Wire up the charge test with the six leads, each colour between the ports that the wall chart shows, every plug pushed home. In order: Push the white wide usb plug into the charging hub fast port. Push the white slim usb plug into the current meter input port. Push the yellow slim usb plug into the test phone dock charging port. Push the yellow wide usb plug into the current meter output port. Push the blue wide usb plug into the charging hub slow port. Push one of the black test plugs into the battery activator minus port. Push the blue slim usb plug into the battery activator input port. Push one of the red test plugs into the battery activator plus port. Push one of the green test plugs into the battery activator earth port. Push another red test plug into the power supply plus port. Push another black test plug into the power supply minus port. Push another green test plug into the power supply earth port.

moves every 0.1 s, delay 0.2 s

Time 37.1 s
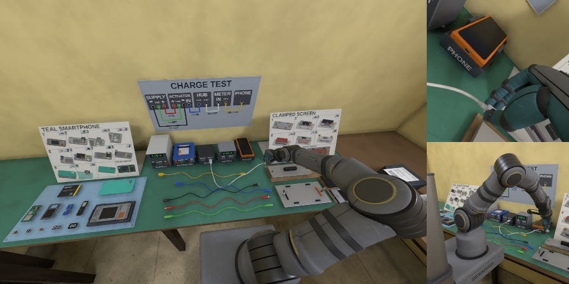C544 R574654367500600499484501599003t512532604i519546605m506548605e585574270 E494544

R528500487500486500500
R520500490500489500500
R507501495500492500500
R496501500500495500500
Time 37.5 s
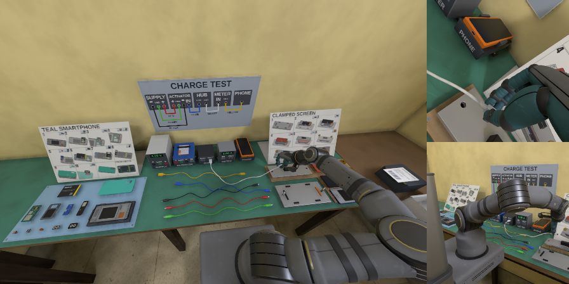C544 R587653361500600500463500593003t512532604i519546605m506548605e594588262 E494544

R485502505500495500500
R478503507499495500500
R471504508499493500500
R467505509500492500500
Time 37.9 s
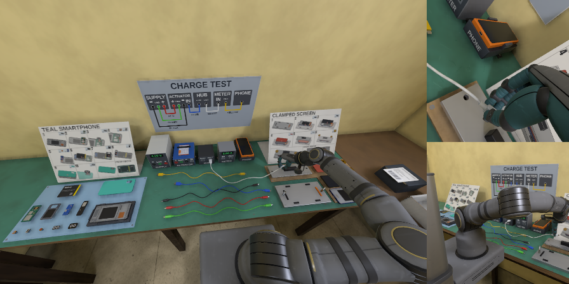C544 R585654361500600500455500590003t512532604i519546605m506548605e594589263 E494544

R463508511500490500500
R462513511500489500500
R469520510500490500500
R478525509501492501500e504517517
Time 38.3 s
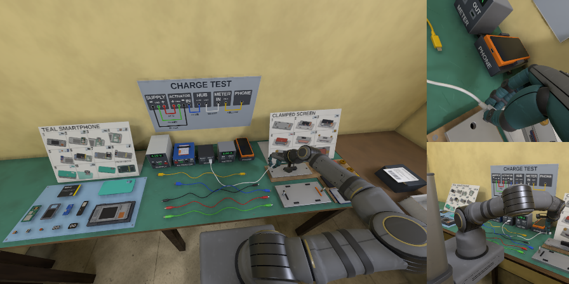C544 R573656364500600499446501584003t512532604i519546605m506548605e594589270 E494544

R487526507e504517514
R493524505500498500500t504521491i498489496m498490495e503515511
R496519503e501508508
R498513502
